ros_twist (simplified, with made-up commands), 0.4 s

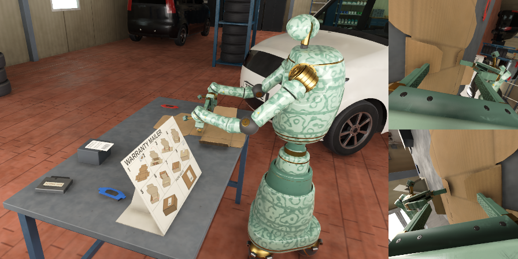R 561 -84 868, 6 83 -56, 2 -56 -83, 109. L 558 40 868, 13 -82 -55, 2 -56 83, 109. Base. Camera 202 1614 1571, 22 -88 -43, -96 -26 4

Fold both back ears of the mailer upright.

right_twist: {linear: {x: -0.022, y: -0.066, z: 0.054}, angular: {x: -0.55, y: -0.05, z: -0.01}}
right_gripper: {position: 0.110}
left_twist: {linear: {x: -0.029, y: 0.063, z: 0.052}, angular: {x: 0.57, y: 0.01, z: -0.01}}
left_gripper: {position: 0.110}
cmd_vel: {linear: {x: 0.000, y: 0.000}, angular: {z: 0.000}}
